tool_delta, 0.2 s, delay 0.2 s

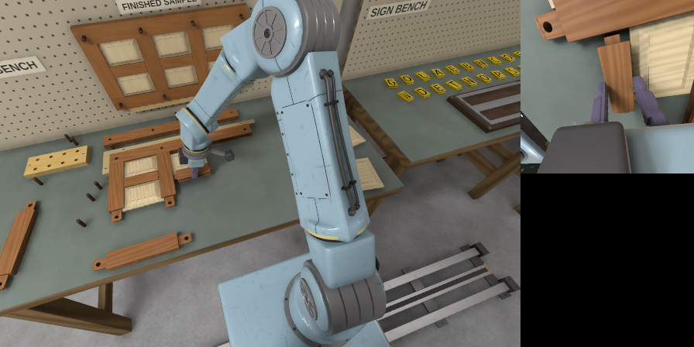R -192 593 438, -23 97 -8, -32 0 95, 33. Base. Camera 635, 0 80 59, 100 0 0

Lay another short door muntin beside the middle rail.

R504509518499500500467 B500500500
